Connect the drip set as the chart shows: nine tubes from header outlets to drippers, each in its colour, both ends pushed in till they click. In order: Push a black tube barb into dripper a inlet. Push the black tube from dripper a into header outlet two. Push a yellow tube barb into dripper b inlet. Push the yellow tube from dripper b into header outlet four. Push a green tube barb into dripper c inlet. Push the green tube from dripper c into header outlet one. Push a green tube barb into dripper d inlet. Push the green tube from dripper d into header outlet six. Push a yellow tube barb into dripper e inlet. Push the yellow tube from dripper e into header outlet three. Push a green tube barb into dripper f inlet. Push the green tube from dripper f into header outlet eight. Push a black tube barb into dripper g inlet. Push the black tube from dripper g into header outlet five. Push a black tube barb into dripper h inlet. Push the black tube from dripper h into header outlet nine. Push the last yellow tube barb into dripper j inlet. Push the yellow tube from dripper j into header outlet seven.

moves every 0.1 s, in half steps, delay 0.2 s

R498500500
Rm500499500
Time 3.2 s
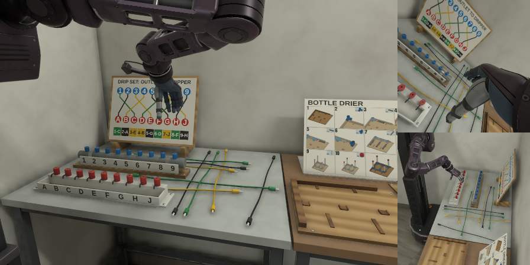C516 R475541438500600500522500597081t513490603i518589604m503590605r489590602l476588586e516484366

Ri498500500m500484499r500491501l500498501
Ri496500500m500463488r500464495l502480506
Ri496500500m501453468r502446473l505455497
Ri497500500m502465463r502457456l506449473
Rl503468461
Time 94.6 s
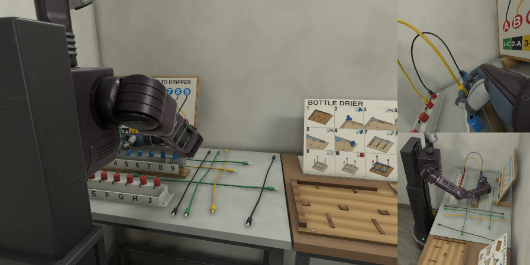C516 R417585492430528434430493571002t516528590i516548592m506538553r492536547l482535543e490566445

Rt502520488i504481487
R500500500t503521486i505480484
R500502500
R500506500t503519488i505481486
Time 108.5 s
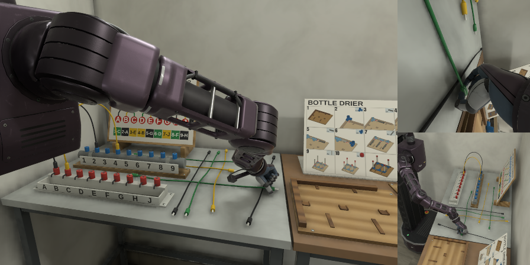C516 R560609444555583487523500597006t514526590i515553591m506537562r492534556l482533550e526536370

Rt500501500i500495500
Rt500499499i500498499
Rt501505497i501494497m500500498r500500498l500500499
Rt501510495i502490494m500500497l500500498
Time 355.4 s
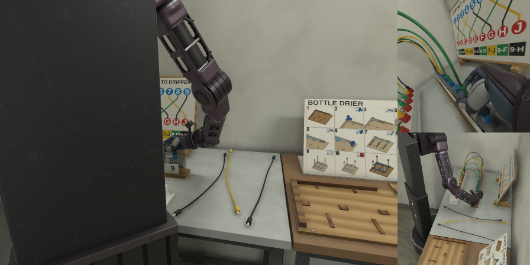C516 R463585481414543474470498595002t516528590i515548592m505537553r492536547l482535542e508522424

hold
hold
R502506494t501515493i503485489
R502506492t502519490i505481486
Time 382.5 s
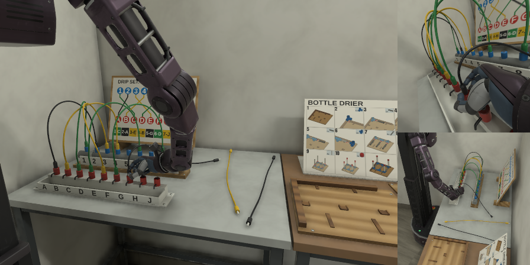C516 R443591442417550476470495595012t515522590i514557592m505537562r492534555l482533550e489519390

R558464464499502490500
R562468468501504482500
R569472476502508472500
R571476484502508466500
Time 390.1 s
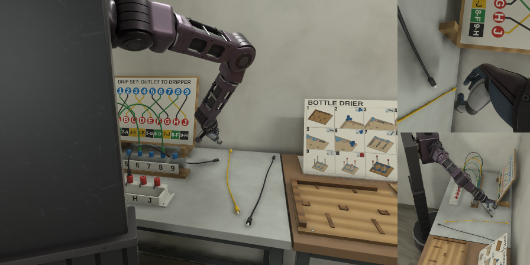C516 R519587509560574529456500590012t515522590i514557592m505537562r492534555l482533550e527499445

R502534500
R504562502500502500500
R502554500
R498526500
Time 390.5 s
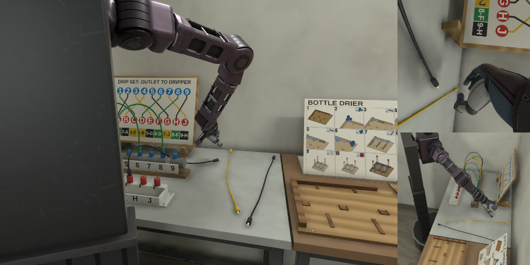C516 R520594509560574529457500590012t515522590i514557592m505537562r492534555l482533550e524503447

R498512498
R498506498
R500502498
hold
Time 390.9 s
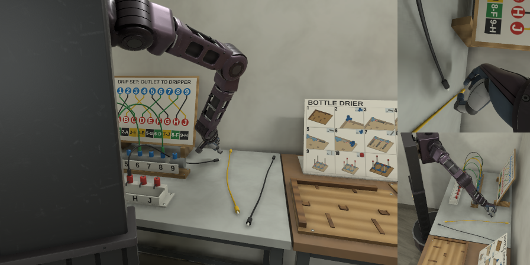C516 R520598509560574528457500590012t515522590i514557592m505537562r492534555l482533550e522506449

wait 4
R498500500
hold
hold
hold
R492524494502490500500
R486548493502482500500
R486550493500484500500
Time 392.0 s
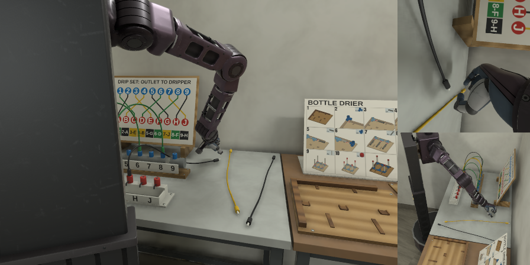C516 R520599510560574529457500590012t515522590i514557592m505537562r492534555l482533550e522507449

R492534496
R498520498
R498510500
hold
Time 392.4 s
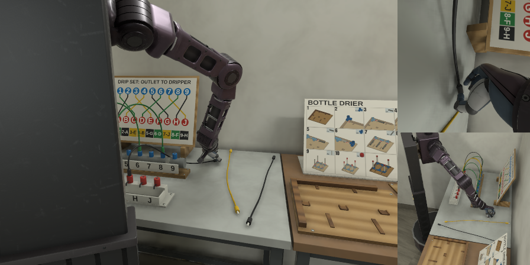C516 R518608509558574534449500586012t515522590i514557592m505537562r492534555l482533550e518513449

hold
Rt500505500i500495500
hold
Ri501495500
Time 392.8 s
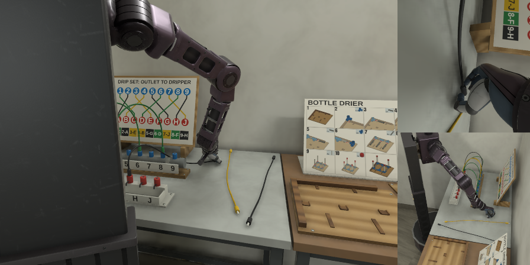C516 R518609509558574534449500586009t514524590i514555592m505537562r492534555l482533550e518514450

Ri501495500
Rt500501500i501495500
Rt500501500i500495500
Rt500499499i500498498
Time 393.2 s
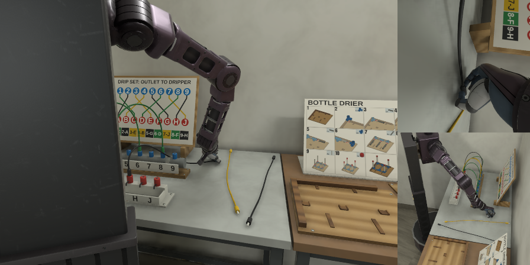C516 R518609509557574534449500586004t514527591i515550592m505537562r492534555l482533550e518514450

Rt501505497i501494496m500500498r500500499l500500499
Rt501511494i502490493m500500497r500500497l500500498
Rt501508496i501493496
Rt501504498i501496498m500500497l501500498
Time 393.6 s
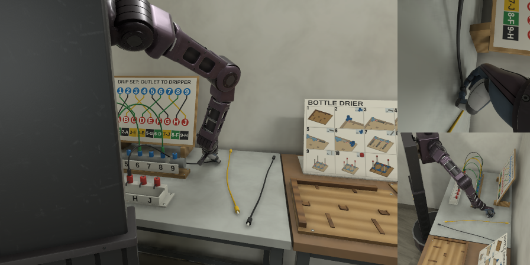C516 R518609509557574534449500586003t515527590i515549591m505537560r492534553l482533548e518514450

Rr500500498l501501498
Rm500500497r500500498
Rt500505498i501495498r500500498l500500498
hold
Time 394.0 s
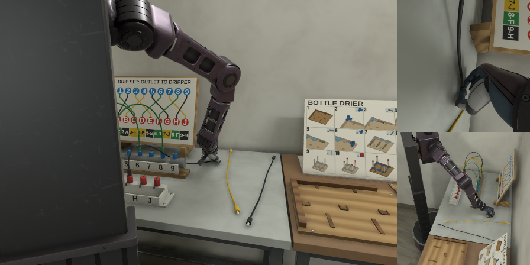C516 R518609509558574534449500586003t515527589i516549591m505537558r492534551l483534546e518514450

R498496498m500500498r500500498l500500498
R496478498498500502500e510480501
R492456498496498504500e522458499
R484434495490496507500t501506498i501494498m500500498r500501498l500501499
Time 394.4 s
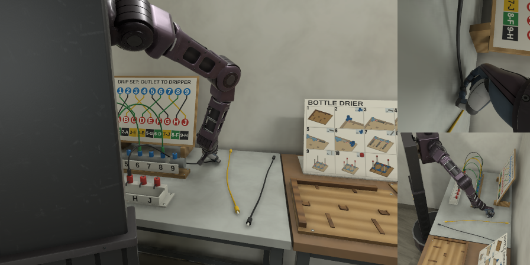C516 R518607509557575534449500586003t514527589i516549591m505537555r492534549l482533544e519512450

R476418493485494511500m500501498
R469404492481492515500t501508497i501492496
R463396492479492519500t501509496i501491495r499501499l500501499
R461394492477492519500t501511495i501490494e541444447
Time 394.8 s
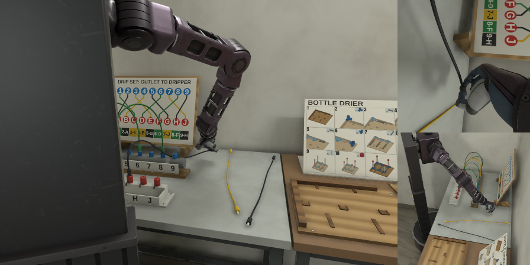C516 R513589507549583527445505583003t514527590i516548592m505538553r492535547l482534543e527498445

R461392492477490519500t502512494i502489493
R459392492477490521500t502513494i503488493r500501500
R458394495477490521500
R453402493475488522500
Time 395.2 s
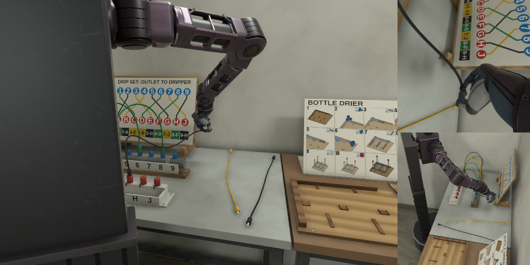C516 R505570506537591517440509579003t514527590i515548592m505538553r491536547l482535543e534489435

R449406493473488524500
R445414491471488524500
R443420491469488524500
R441424492469488524500
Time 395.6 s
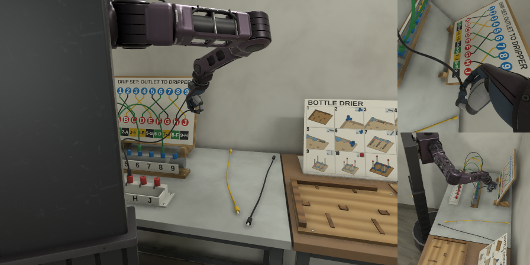C516 R495551504521598503432512572003t515527590i515548592m505538553r492536547l482535543e535486432

R441426494471488524500
R440426494471488524500
R440426494470488526500
R438432494470488526500
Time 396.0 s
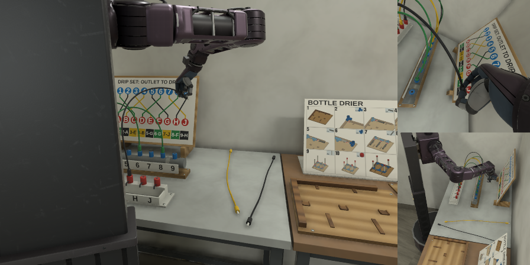C516 R483536501505599484424514563003t515527590i515548592m505538553r492536547l482535543e533483438

R436442494471488524500
R430460496471488524500e465482550
R422478499471488524500t501511495i502489494e459486555
R414496503471488524500t501507497i502493496e453496557
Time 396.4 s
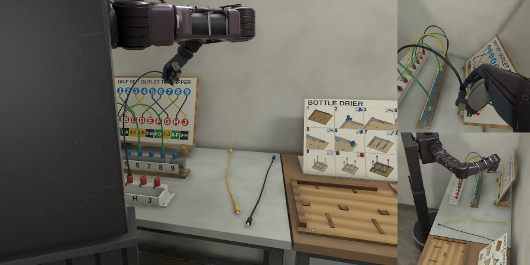C516 R467523500488591461415511552003t515528590i515548592m505538553r492536547l482535543e527479448

R408508504471490524500t500506497i501494497
R408514504473490524500t501507497i501493496
R412522501475490522500t501508496i501492495
R424538497479492519500t502510495i502491494
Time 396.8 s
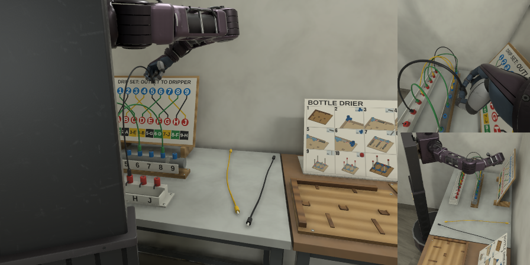C516 R449524500478579442410506543003t514527590i516548592m505538553r492536547l482535543e516480460

R437556492483494515500t502511495i502489494
R455576485489496511500t502512494i502488493
R467594480492498506500t502513494
R475604478494498504500e478572503
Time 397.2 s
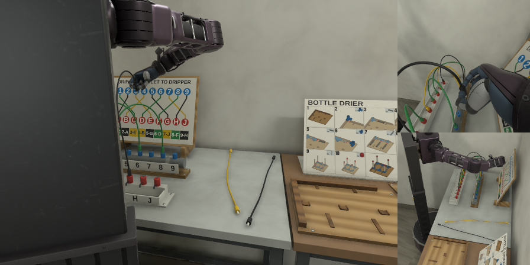C516 R437537498474569432407502538003t515528590i515548592m505538553r492536547l482535543e506489467

R477606477496498504500e478580497
R479606477496498504500e474578496
R481602479e471574492
R485592479498500502500e473566490
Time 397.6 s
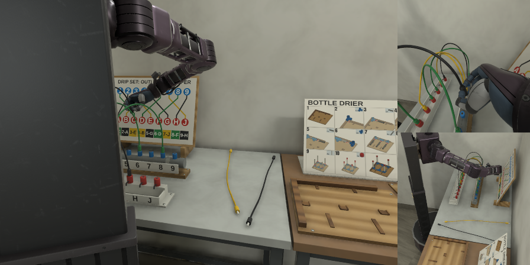C516 R432559494473565429407500536002t515528590i515548592m505538553r492536547l482535543e501504468

R489584477
R491570477
R493554478
R495536486t501511495i502490494
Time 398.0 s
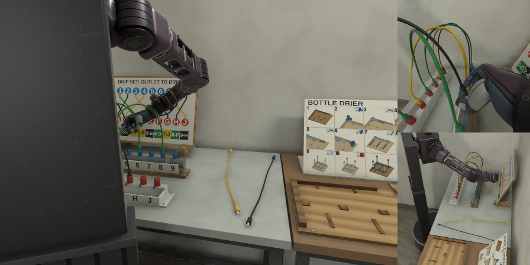C516 R430576490472564429407500536002t515528590i515548592m505538553r492536547l482535543e496516466

R498520494t500507497i501493496
R500512498t500505497i501495497
R498506498
R498502498
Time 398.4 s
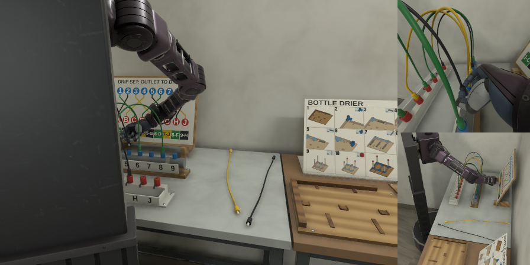C516 R430580489472565429407500536003t515528590i515548592m505538553r492536547l482535543e494520465

hold
hold
hold
hold
hold
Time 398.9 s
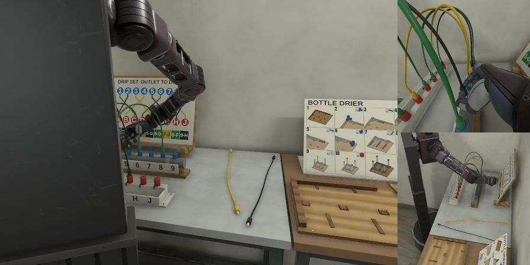C516 R430580489472565429407500536003t514527590i515548592m505538553r492536547l482535543e494520465

R498506500488500507500
R498512500477500513500
R498514498481500511500t501506498i501494497
R498512498
R498514498
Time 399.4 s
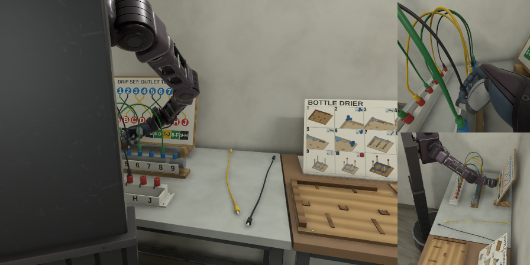C516 R429582489468554422407498537003t515527590i515548592m505538553r492536547l482535543e487524465

R500514496
R500512496
R502510498t500507497i501493496
R502508498t501508497i502492496
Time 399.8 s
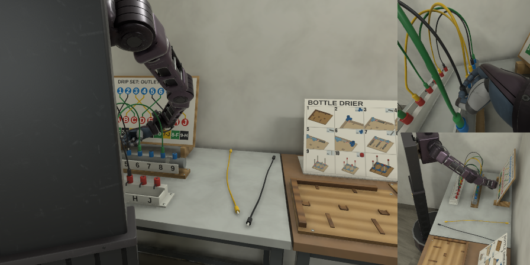C516 R429584489468554422407498537003t515527590i515548592m505538553r492536547l482535543e484526465

Rt500509496i502490495
Rt501511496i502489494
R500502498t501512495i502488493
Rt501512494i502487492
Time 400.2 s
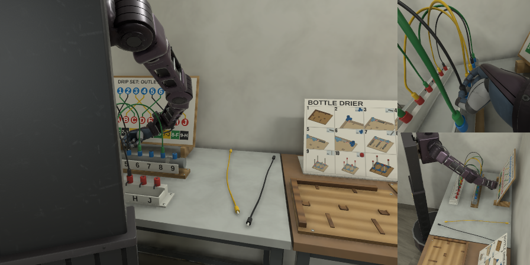C516 R430585489468554422407498537003t515528590i516548592m505538553r492536547l482535543e483527465

hold
hold
hold
hold
R506504498t501518490i504482487
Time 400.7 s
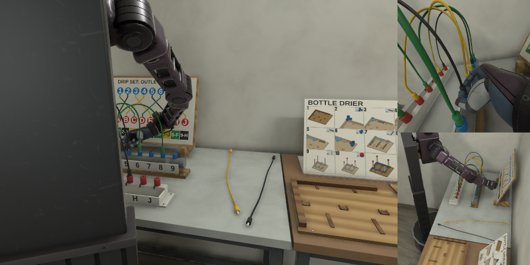C516 R429585489468554422407498536003t515528590i515548592m505538553r492536547l482535543e483527465

R508506498t502519489i505481486
R508508498
R506512498i504480485
R506514498
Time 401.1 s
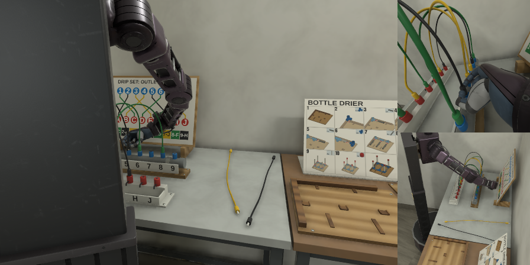C516 R430585489468554422407497536002t515528590i515549592m505538553r492536547l482535543e483527464

R506516498
R506516498
R504518498
hold
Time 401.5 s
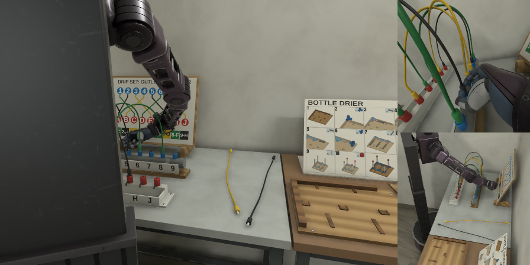C516 R430586489468554422407497536002t517529589i516549592m505538553r492536547l482535543e481528464

R502514498
hold
hold
hold
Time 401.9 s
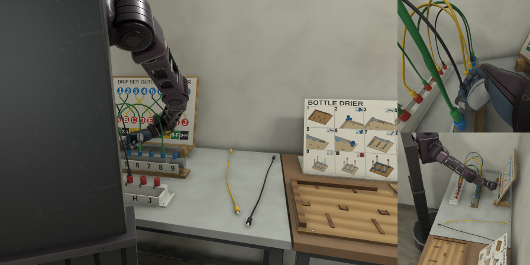C516 R429587489468554422407497536002t517529589i516549592m505538553r492536547l482535543e480528464

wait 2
R502510498
R500512498
hold
R500512498
hold
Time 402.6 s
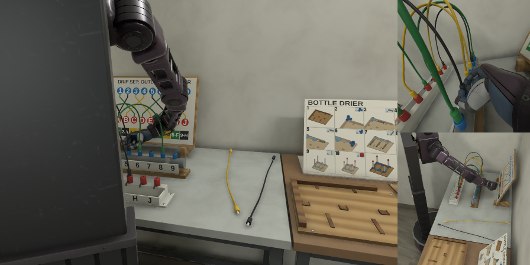C516 R429587489468554422407497536002t517529589i516549592m505538553r492536547l482535543e480528464

hold
R500504498
R498498498
R498496498
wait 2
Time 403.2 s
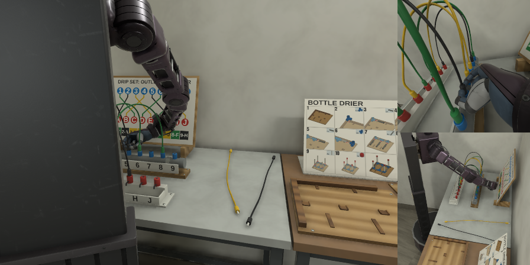C516 R429587489468554422407498536002t516529589i516548592m505538553r492536547l482535543e482528464

Rt501515491i503484489m500500499
Rt500510495i501489494r500500499
Rt500503498i500496498r500500499
Rt500499500i500501500m500500501r500500501
Rt500497500i500503500m500500501r500500501
Rt500495501i500505500
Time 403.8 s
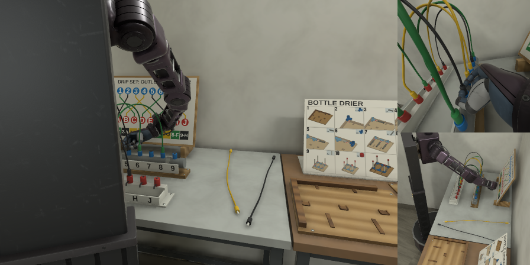C516 R429587489468554422407498537003t516528589i515549592m505538552r492536547l482535542e482528464

Rt500493501i500508500m500499504r500500502l500499503
Rt499496501i499505500m500500505r500500503
Rt499499500m500500505r500499503l500498505
Rm500500505r500497504l500499502
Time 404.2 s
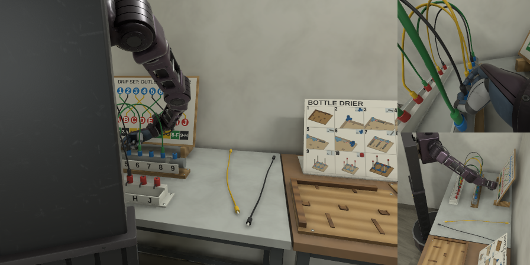C516 R429587489468554422407498537012t516522590i515556592m505537556r492536549l482534545e482528464

Rt499500500m500499504r500498504l500500501
Rm500499503l501500501
Rt499499501m500500502r500500502
hold
R500496500502500500500r500500501l500500501
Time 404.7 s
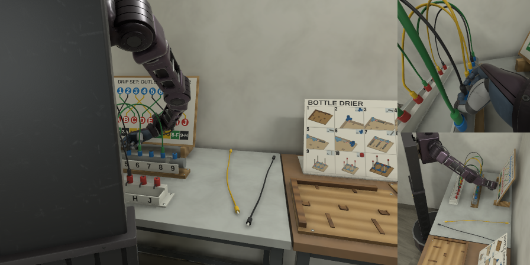C516 R429587489468554422407498537011t514523590i514557592m505536562r492533554l482533548e482528464

R507480512512500495500t499499500l500500501
R514462527520500493500l500500502
R520452535519504491500e545452513
R526450534513508489500t501500500e545452509
R536454528505516488500e554456499
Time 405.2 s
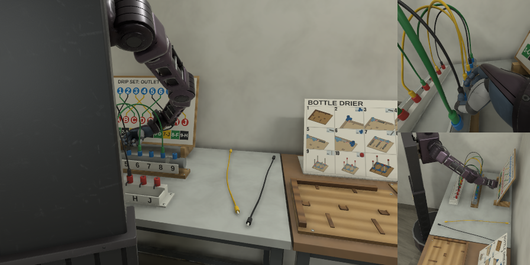C516 R431582493470562428407498536012t514522591i514557592m505537562r492534555l482533549e489521466

R547460519501524486500e566462490
R555466511499530486500e573458482
R559468508499532484500e573456474
R559470506497534482500
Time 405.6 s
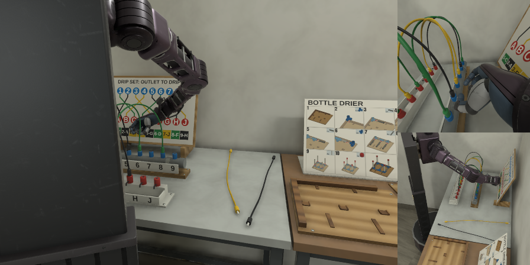C516 R441573499466568435414506551012t514522591i514557592m505537562r492534555l482533550e502512464

R559472506497534480500
R559472506499534480500
R558472504499534482500
R556476503499534482500
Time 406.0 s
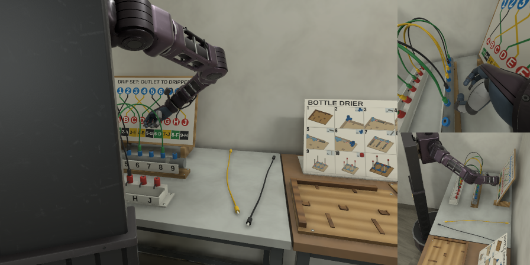C516 R452568501461572442429517568012t514522591i514557592m505537562r492534555l482533550e515503458

R556480499501532480500
R554486495503532478500
R551494487505530476500
R551504481507530476500
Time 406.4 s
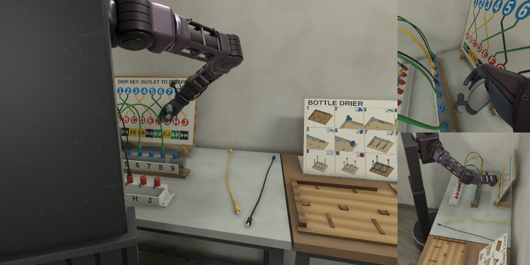C516 R466563502459578453453526584012t514522591i514557592m505537562r492534555l482533550e524496450

R549508477507530476500
R549508475506530474500
R549508475508528473500
R549508475509528475500
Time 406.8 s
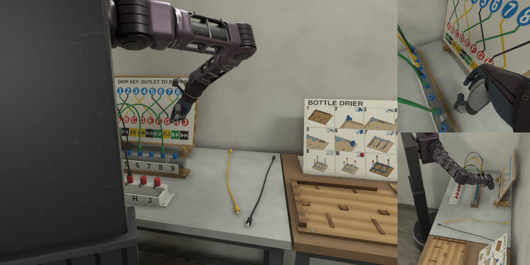C516 R475565498464586464474528592012t515522591i514557592m505537562r492534555l482533550e531491441

R547510477509528475500
R547510477506530474500
R549510477506530474500
R547510477508528473500
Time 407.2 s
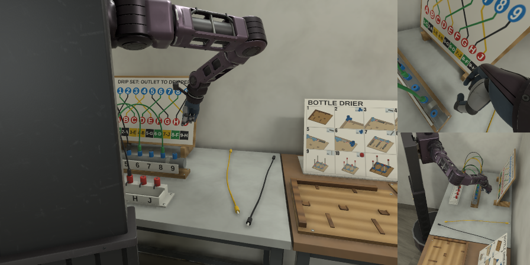C516 R486567494474593476498525597012t515522591i514557592m505537562r492534555l482533550e535489433

R547510477508528473500
R547508479508530473500
R549510479508530473500
R547510479508530473500
